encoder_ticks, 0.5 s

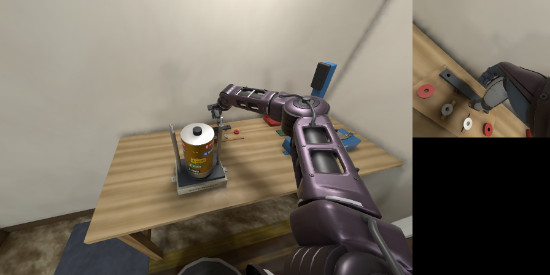R joints 99 42 -111 65 83 -47 34, 664 -279 92, 0 1 -100, 100 -7 0, 47, tips 13 10 105, 17 69 106, 4 70 105, -11 71 102, -23 72 91. Torso joints 573. Base. Head -20 42. Camera 130 -31 501, 70 -25 -67, -34 -94 0
3174,2529,788,2791,2988,1512,2436,47,13,10,105,17,69,106,4,70,105,-11,71,102,-23,72,91,573,0,0,2048,1820,2526

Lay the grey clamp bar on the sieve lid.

3114,2471,749,2701,2985,1576,2475,47,13,9,105,17,69,106,4,70,105,-11,71,102,-23,72,91,572,0,0,2048,1820,2526
